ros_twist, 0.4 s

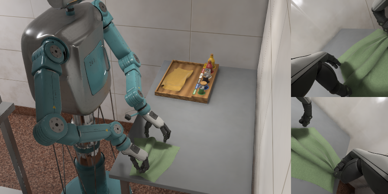R 395 -280 32, 0 0 -100, 100 -6 0, 0, tips 15 38 123, 20 51 126, 5 51 123. L 414 -74 39, 1 0 -100, -100 9 -1, 73, tips 15 -3 124, 21 -91 125, 4 -91 126. Base. Camera 745 -1307 1147, -24 79 -57, 96 27 -3

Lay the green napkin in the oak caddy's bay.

right_twist: {linear: {x: 0.000, y: -0.001, z: 0.000}, angular: {x: 0.00, y: 0.00, z: 0.00}}
right_gripper: {position: 0.000}
right_thumb: {thumb_x: 0.000, thumb_y: 0.000, thumb_z: 0.000}
right_index: {index_x: 0.000, index_y: 0.000, index_z: 0.000}
right_middle: {middle_x: 0.000, middle_y: 0.000, middle_z: 0.000}
left_twist: {linear: {x: 0.005, y: -0.007, z: -0.061}, angular: {x: -0.02, y: -0.01, z: -0.04}}
left_gripper: {position: 0.073}
left_thumb: {thumb_x: 0.000, thumb_y: 0.000, thumb_z: 0.000}
left_index: {index_x: 0.000, index_y: 0.000, index_z: 0.000}
left_middle: {middle_x: 0.000, middle_y: 0.000, middle_z: 0.000}
cmd_vel: {linear: {x: 0.000, y: 0.000}, angular: {z: 0.000}}
